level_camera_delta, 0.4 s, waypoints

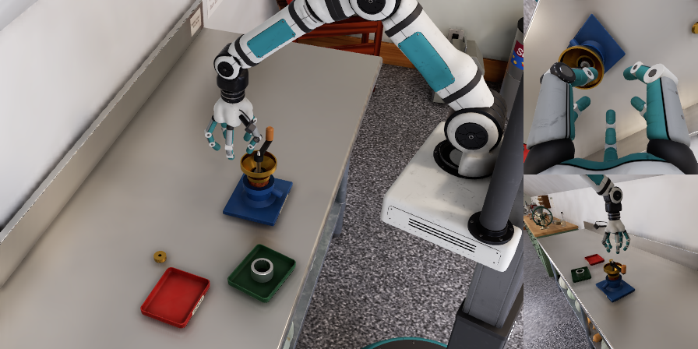R -67 1114 1394, 0 100 1, -89 0 45, 72, tips 0 -44 147, 42 -14 147, 26 36 147, -26 35 147, -42 -14 147. Base. Camera 1335, 0 66 75, 100 0 0

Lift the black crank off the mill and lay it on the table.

R535486517500583500501t500500500i500500500m500500500r500500500l500500500 B500500500
